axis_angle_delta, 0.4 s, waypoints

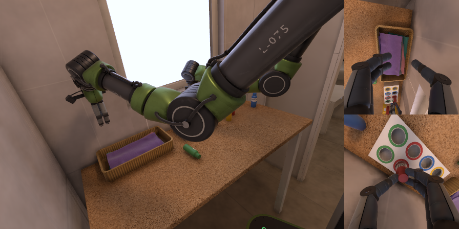R 574 -235 105, -1 6 -100, -33 94 6, 11, tips 0 -13 144, 12 15 146, -12 13 146. L 761 201 248, 17 -8 -98, 88 -43 19, 42, tips 0 30 145, 12 -29 147, -12 -29 147. Base. Camera 189 519 517, 52 -72 -45, -84 -53 -13

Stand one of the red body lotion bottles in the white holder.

right position: 0.0 0.0 0.0; gripper: 1.2; thumb: 0.0 -0.2 0.0; index: 0.0 0.2 0.0; middle: 0.0 0.2 0.0
left position: 0.0 0.0 0.0; gripper: 4.2; thumb: 0.0 0.0 0.0; index: 0.0 0.0 0.0; middle: 0.0 0.0 0.0
base: 0.0 0.0 0.0
